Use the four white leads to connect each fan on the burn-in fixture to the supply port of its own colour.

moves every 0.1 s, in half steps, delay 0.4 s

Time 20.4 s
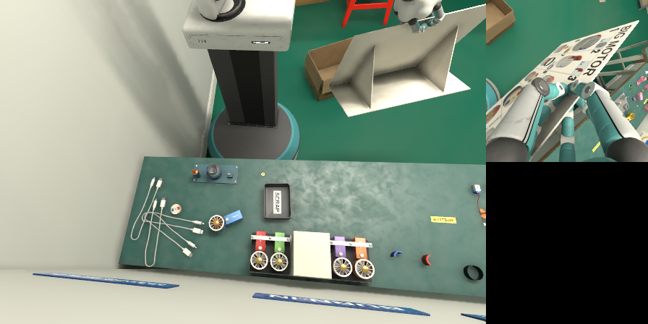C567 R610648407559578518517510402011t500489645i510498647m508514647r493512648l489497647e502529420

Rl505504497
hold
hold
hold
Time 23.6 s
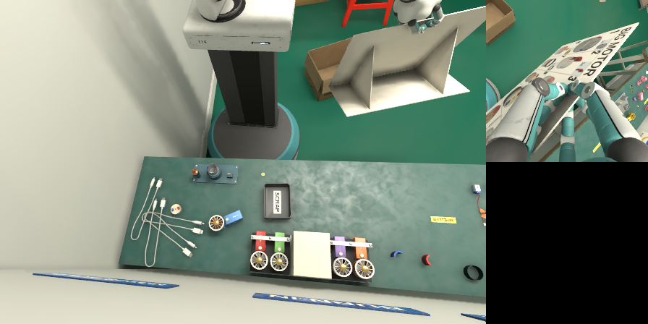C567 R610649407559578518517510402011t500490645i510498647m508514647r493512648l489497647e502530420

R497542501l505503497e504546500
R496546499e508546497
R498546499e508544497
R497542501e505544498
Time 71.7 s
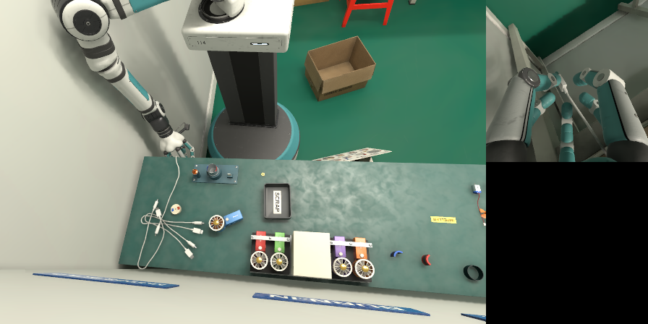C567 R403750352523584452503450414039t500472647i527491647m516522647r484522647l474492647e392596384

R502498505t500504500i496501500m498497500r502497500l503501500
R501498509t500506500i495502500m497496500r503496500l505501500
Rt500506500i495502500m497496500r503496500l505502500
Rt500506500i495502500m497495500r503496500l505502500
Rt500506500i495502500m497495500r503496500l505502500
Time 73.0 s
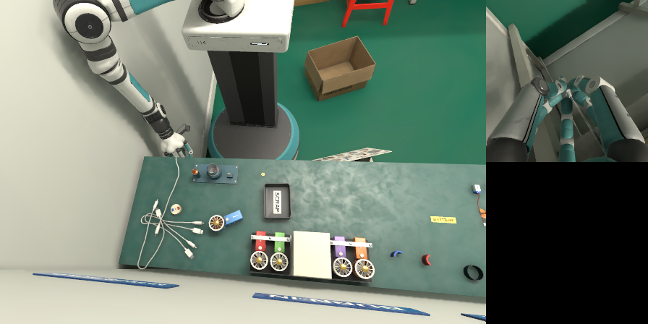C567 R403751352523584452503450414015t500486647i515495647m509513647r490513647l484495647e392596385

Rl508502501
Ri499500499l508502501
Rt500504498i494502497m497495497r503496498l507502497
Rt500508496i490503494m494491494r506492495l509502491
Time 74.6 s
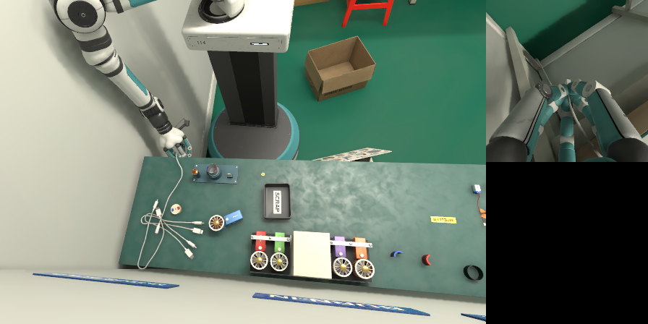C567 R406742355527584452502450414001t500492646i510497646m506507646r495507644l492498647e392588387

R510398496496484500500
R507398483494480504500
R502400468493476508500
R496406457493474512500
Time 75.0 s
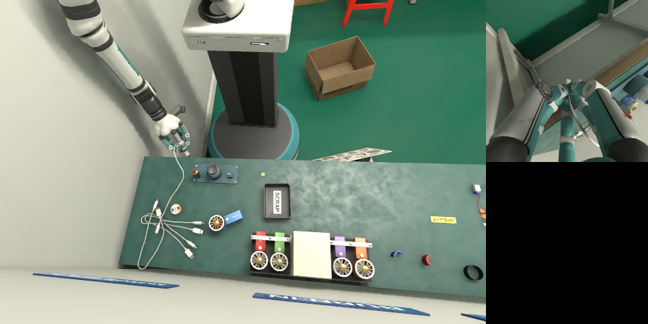C567 R410722358533582452506448415001t500492646i510497646m506507646r495507644l492498647e398569392

R490410449492472514500
R486412445493472517500
R485412442493474519500
R486412443494474519500
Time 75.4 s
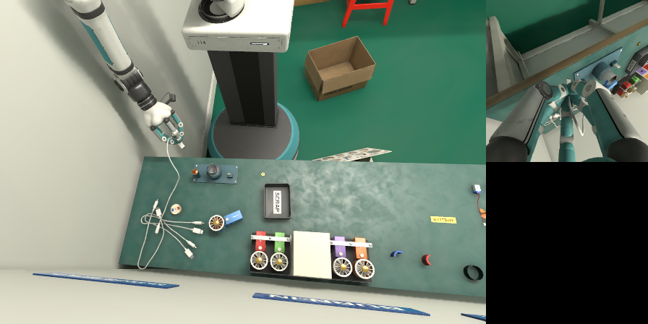C567 R412700354537581454520445419001t500492646i510497646m506507646r495507644l492498647e410551397

R486412443494474519500
R486414443494476519500
R488414444495478522500
R488412445497478523500
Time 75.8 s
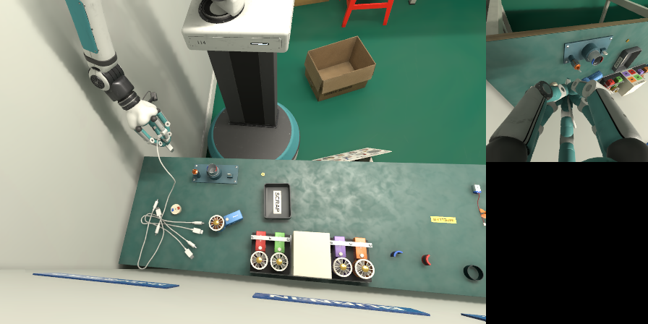C567 R409681342535584458543445428001t500492646i510497646m506507646r495507644l492498647e424539399

R487410447497480523500
R487408452497482523500
R490404459497486525500
R492400467497488525500
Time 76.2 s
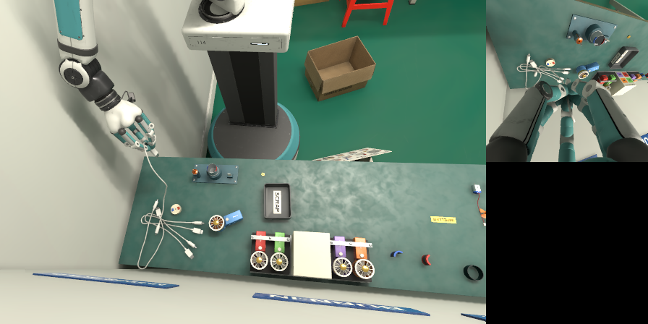C567 R406660328528588461566453441001t500492646i510497646m506507646r495507644l492498647e438531404

R494398472497488525500
R493398474497490525500
R495398474496492526500
R499400476496492526500
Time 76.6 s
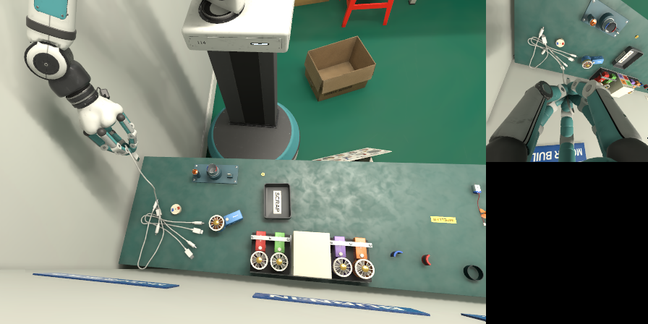C567 R403640318516591463580465451001t500492646i510497646m506507646r495507644l492498647e447526409

R516406476498490527500
R539414477502486527500
R568440480506480524500
R590468485507476520500
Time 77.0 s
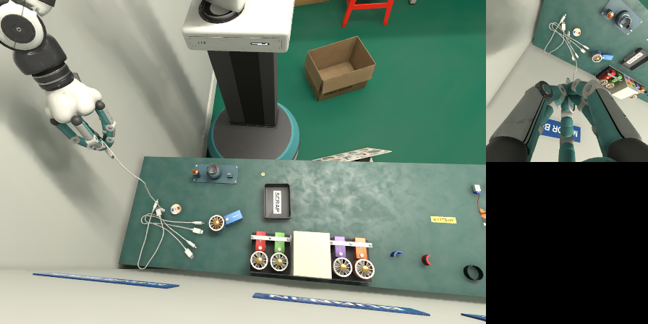C567 R401621312503592461588479457001t500492646i510497646m506507646r495507644l492498647e453524414

R601484491508472518500
R603492492508472518500
R604496492508472516500
R604494492507472516500
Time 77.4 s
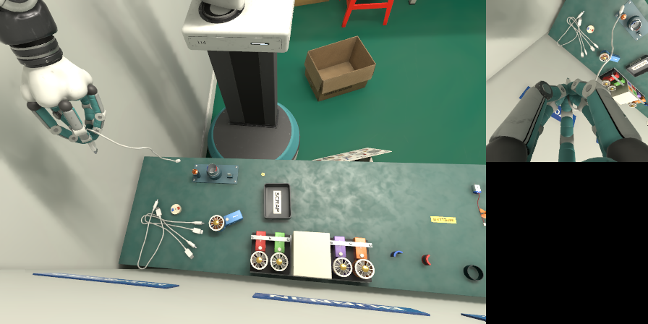C567 R409603307489592462594497467001t500492646i510497646m506507646r495507644l492498647e459522420

R604494494506472517500
R603496496505470519500
R602498503503470519500
R601500513503472519500
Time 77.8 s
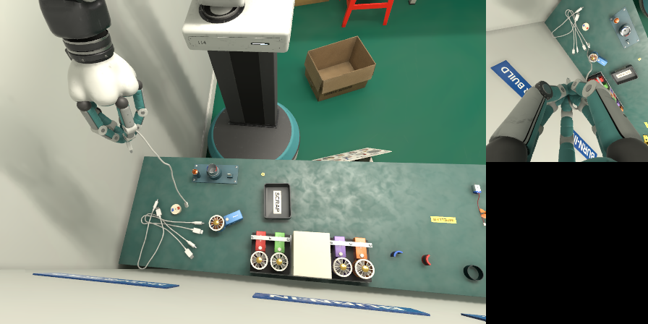C567 R435601304483592465598514490001t500492646i510497646m506507646r495507644l492498647e464522425

R598504524503472519500
R596510534503470519500
R592512544503468520500
R590514549503468520500
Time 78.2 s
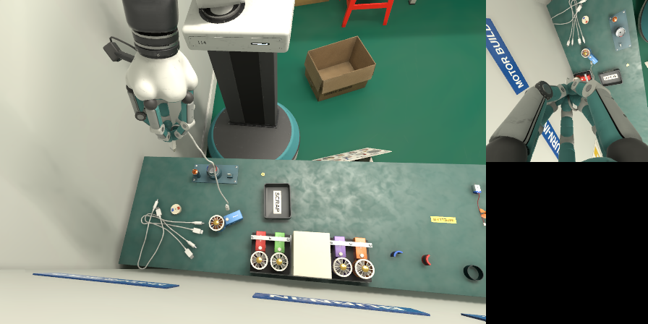C567 R455600304478591464596527509001t500492646i510497646m506507646r495507644l492498647e466522426

R589514551503468520500
R588514550500468522500
R586516554498466521500
R585518558496464520500
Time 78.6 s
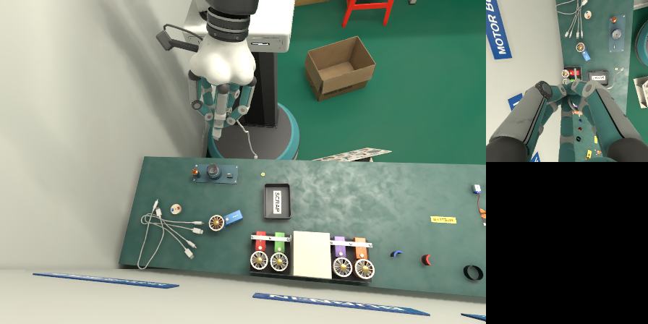C567 R479603312471587460584543533001t500492646i510497646m506507646r495507644l492498647e466521431

R579518562496464520500
R571516565494466519500
R557516566495468517500
R546516564493470517500
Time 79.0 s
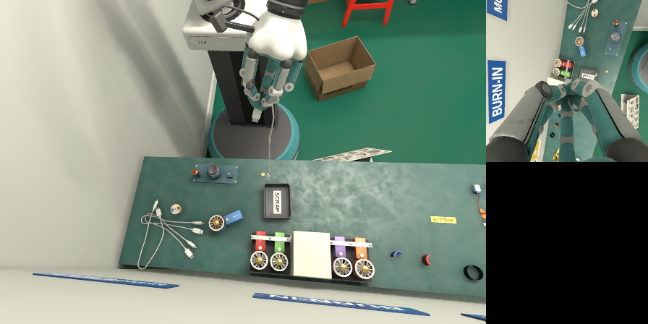C567 R496606321468582453568555550001t500492646i510497646m506507646r495507644l492498647e465521433

R537514554495474513500
R529512546496478509500
R521508534497482507500
R514504525498486506500
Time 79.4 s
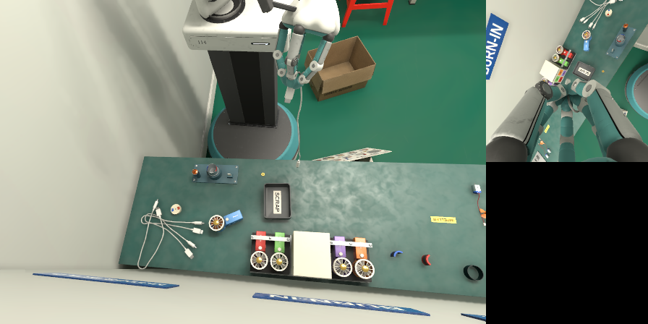C567 R512609335470575441544566561001t500492646i510497646m506507646r495507644l492498647e462521436

R506504513
R500500504500498500500
hold
hold
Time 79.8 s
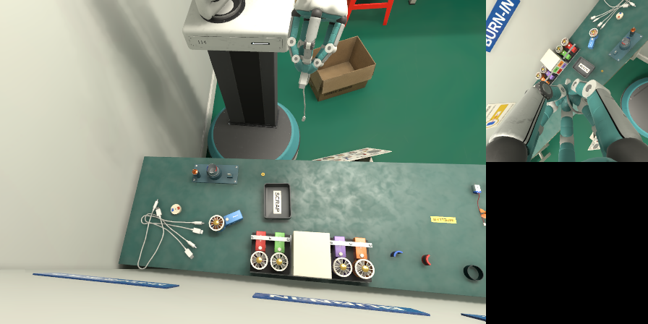C567 R519612345475570433525572565001t500492646i510497646m506507646r495507644l492498647e459522437

hold
hold
R496500499
hold
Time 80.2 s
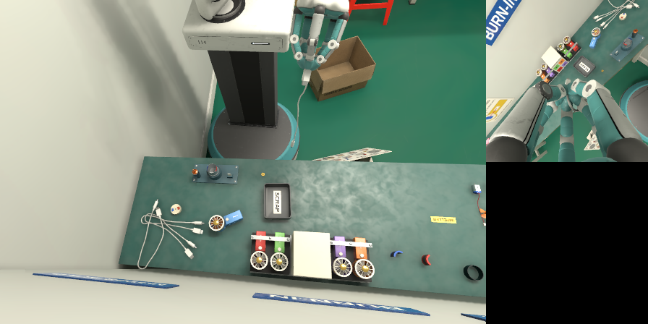C567 R520612346476569432524572565001t500492646i510497646m506507646r495507644l492498647e458522437

R496498500
hold
hold
hold
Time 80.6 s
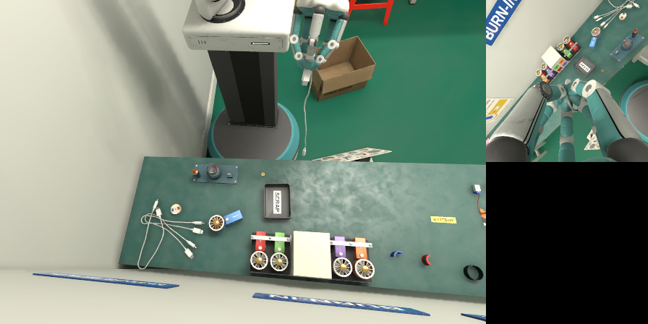C567 R520612346476569432524572565001t500492646i510497646m506507646r495507644l492498647e458522437

hold
hold
hold
hold
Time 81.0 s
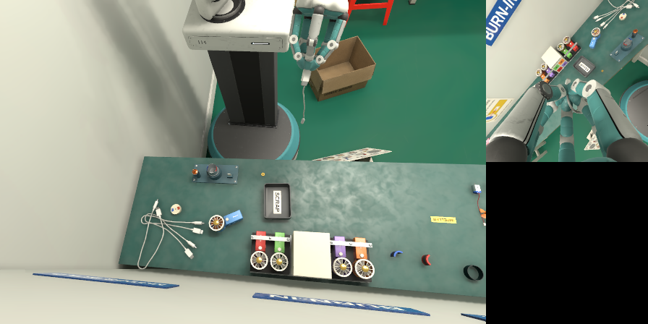C567 R520612346476569432524572565001t500492646i510497646m506507646r495507644l492498647e458522437

hold
hold
hold
hold
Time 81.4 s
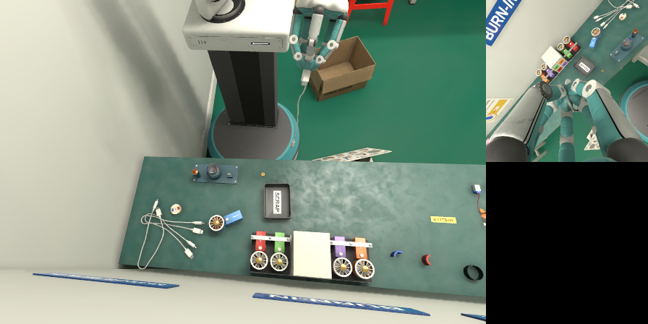C567 R520612346476569432524572565001t500492646i510497646m506507646r495507644l492498647e458522437

hold
R498524499498500506500
R498552499494500510500
R500574500491498516500
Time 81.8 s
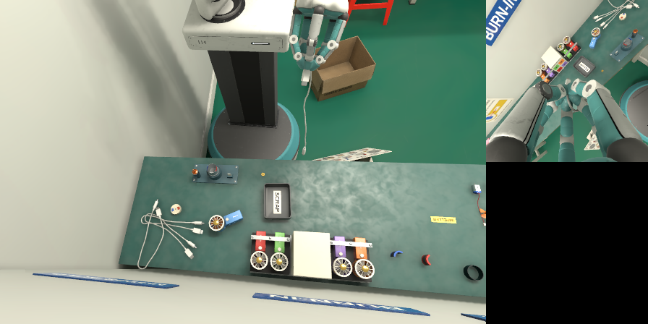C567 R520612346476569432524572565001t500492646i510497646m506507646r495507644l492498647e458522437

R499584502491498518500
R497590501491496518500
R499592497490494515500
R503590488489494511500
